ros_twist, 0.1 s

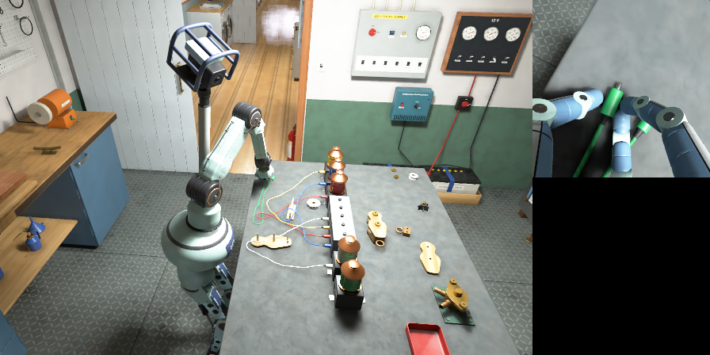R 216 507 16, 5 57 -82, 100 -1 6, 14, tips 0 -29 146, 7 4 147, -6 4 146. Base. Camera 352 -1206 1196, -7 82 -57, 100 9 1

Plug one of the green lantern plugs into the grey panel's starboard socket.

twist: {linear: {x: -0.003, y: 0.000, z: -0.003}, angular: {x: 0.00, y: 0.00, z: 0.00}}
gripper: {position: 0.000}
thumb: {thumb_x: 0.000, thumb_y: 0.022, thumb_z: 0.000}
index: {index_x: 0.000, index_y: 0.000, index_z: 0.000}
middle: {middle_x: 0.000, middle_y: 0.000, middle_z: 0.000}
cmd_vel: {linear: {x: -0.003, y: 0.000}, angular: {z: 0.00}}
